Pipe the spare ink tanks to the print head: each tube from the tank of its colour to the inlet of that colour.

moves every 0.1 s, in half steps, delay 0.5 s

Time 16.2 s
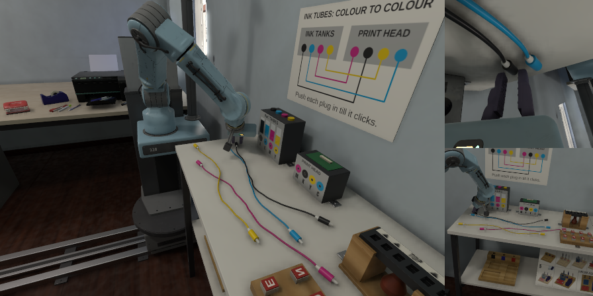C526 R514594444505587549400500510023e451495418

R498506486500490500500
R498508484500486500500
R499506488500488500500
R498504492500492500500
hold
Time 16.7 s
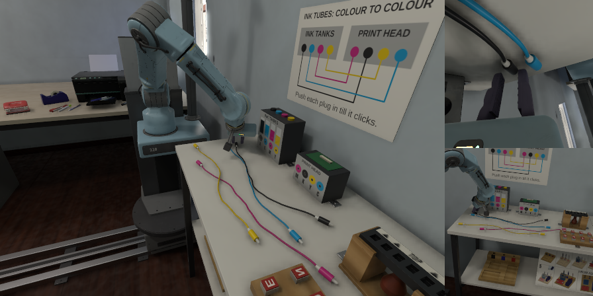C526 R514594443504587550400500508023e451496418

hold
R502500500500498500477
hold
R500500500500500500500
hold
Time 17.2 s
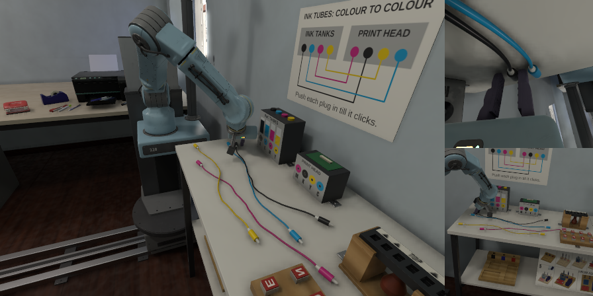C526 R513596440499587550400500498023e452498416

hold
hold
hold
hold
R500484500
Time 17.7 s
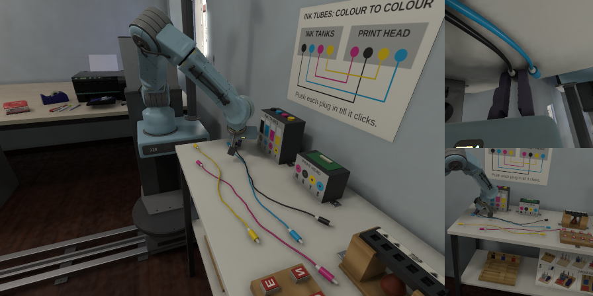C526 R513596440499587550400500497012e452498416

R500464500
R500442500500504500500
R502434500500510500500
R504448501500522502500
R508472500500536502500
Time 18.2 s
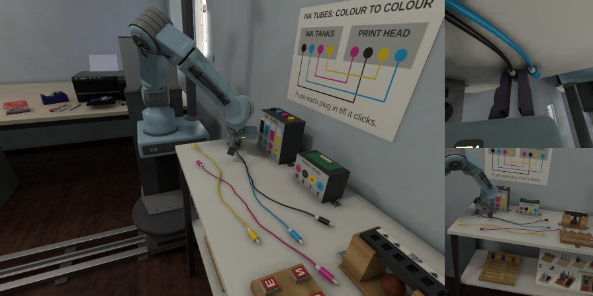C526 R513595440499587550400500497012e452497417

R510486499500548500500
R512492499500556500500
R514496498500560500500
R514498498500562500500
R514498498500564500500
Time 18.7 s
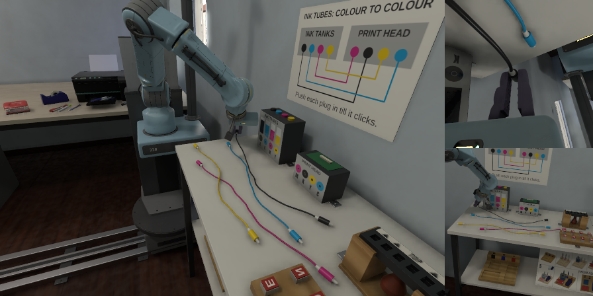C526 R514581440507587549401500514012e446488423

R516498498500562500500
R518498497500562500500
R520500497498558500500
R522500488498546500500
R526500479500534500500
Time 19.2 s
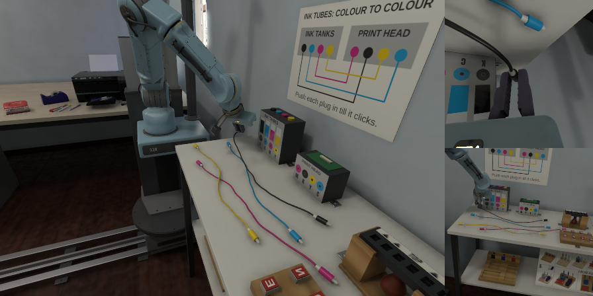C526 R518580440532587538424500566012e442481430

R527512477500518500500
R530524480
R526528489
R516528500
R509518504
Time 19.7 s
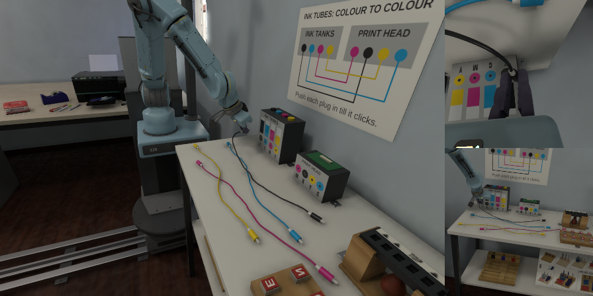C526 R524580437546587518463500593012e446476438

hold
hold
hold
hold
R506500500
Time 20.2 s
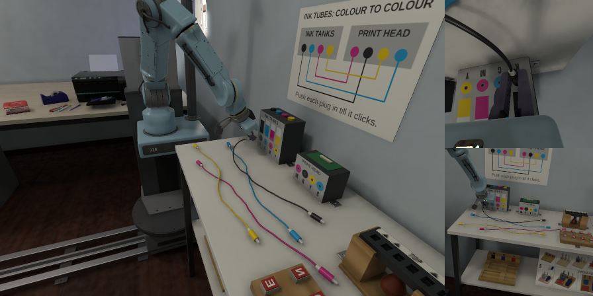C526 R530586435547587517465500594012e453481434

R515500502
R519500503
R518500506
R518500508
R521500509500502498500
R523500509
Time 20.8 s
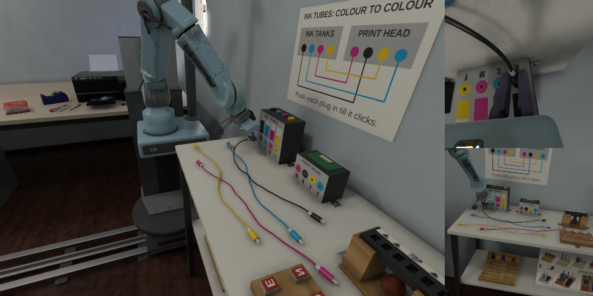C526 R531586435547587517466500594012e454481435

R520500507
R509500504
R504500501
hold
hold
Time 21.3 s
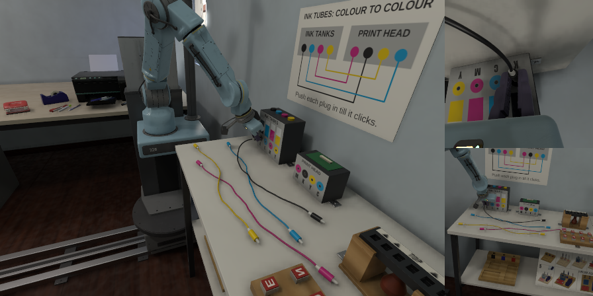C526 R535586436547587516467500594012e458481436

R500500500
R496500499
hold
hold
R496500499500500502510
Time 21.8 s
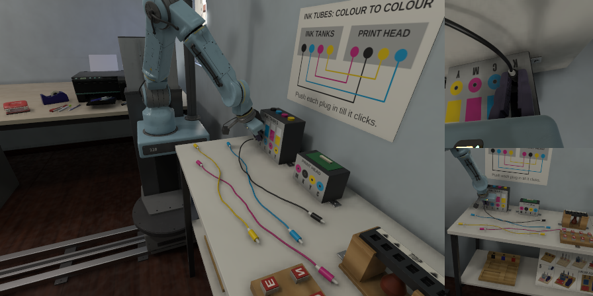C526 R535586437547587516466500594012e457481436

R496500499500500502506
hold
hold
hold
hold
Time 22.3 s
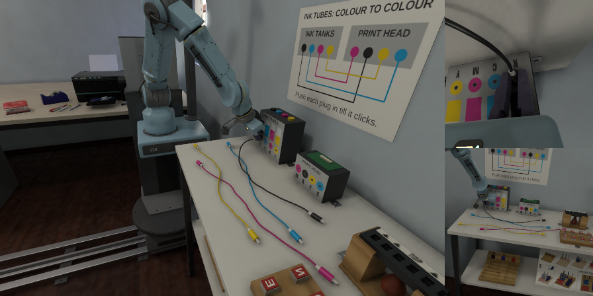C526 R535586437547586517466500594012e457481435

R491484498
R482468494
R483466484500506500500e476478521
R495472466500512500500e488484518
R508484442500522500500e502496508
R519494421500532500505e519506501
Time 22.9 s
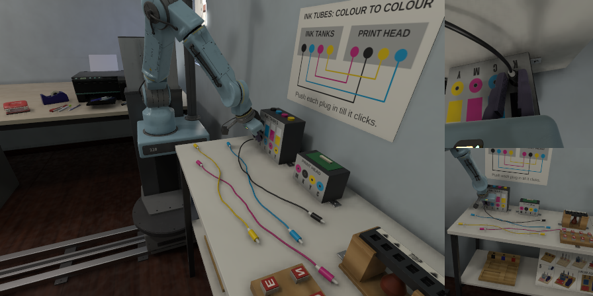C526 R534585436547587517466500594018e456480436

R530498401500542500500
R534496390500548500500
R534498384500550500500
R532500384500548500500
R534502384500550500500
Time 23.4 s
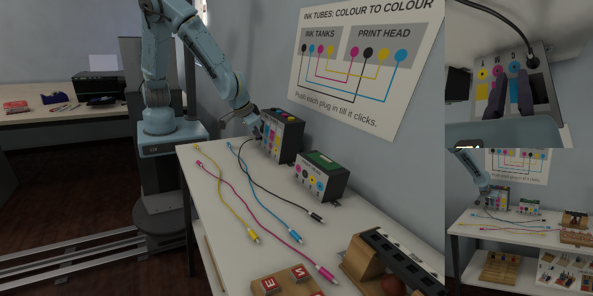C526 R535579421549587507486500599023e454478439

R534502382498550500500
R535504379498550500500
R533506380498550500500
R534508382498550500500
R533508388498546499500
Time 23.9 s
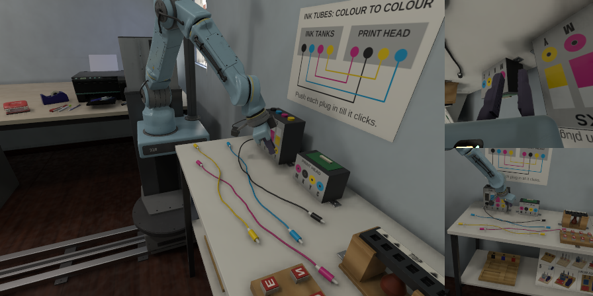C526 R543578393548587487528499596023e468484439

R530518408500536498500
R525528428500526500500
R521534453498514500500
R516534475498506500500
R508520490
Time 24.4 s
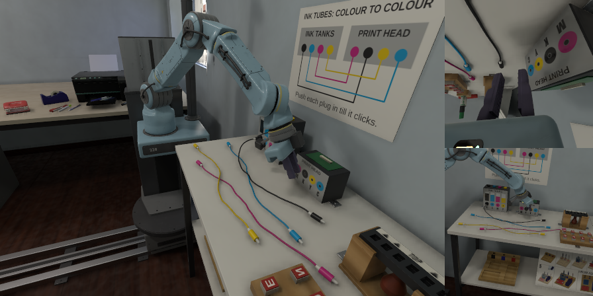C526 R553580361537587467567500574023e487501436

hold
hold
hold
R502512491502502500500
R504524484502506500500
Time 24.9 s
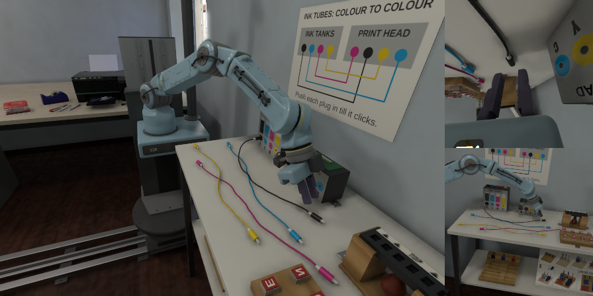C526 R558587350532587462576500565023e495517431

R503530481500506500500
R505522486500504500500
R502512491
R499504496500502500500
R500498500
hold
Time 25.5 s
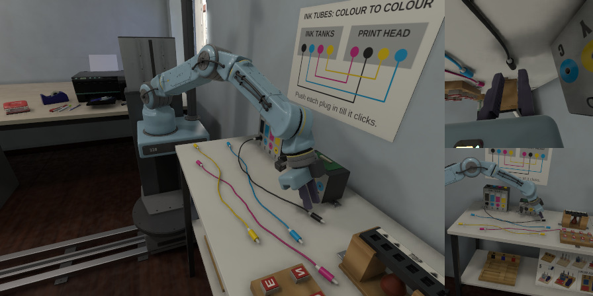C526 R558590347531587462578500563023e496522429

hold
hold
R501502498
R503506495498500499500
R503510495
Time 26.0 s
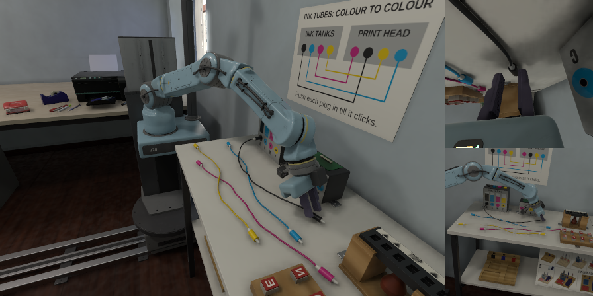C526 R559593346531587461579500562023e496524428

R503512495
R503510495
R503508495
hold
hold
R500500500500500500477
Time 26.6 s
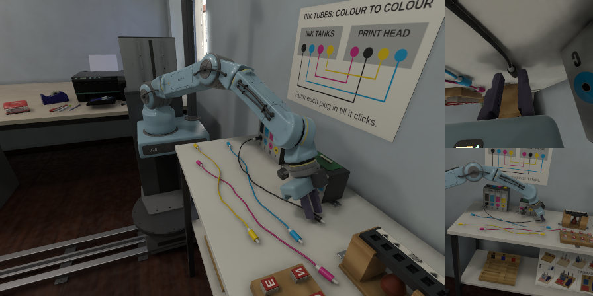C526 R559594345531586460579500562023e497526428

hold
hold
hold
hold
hold
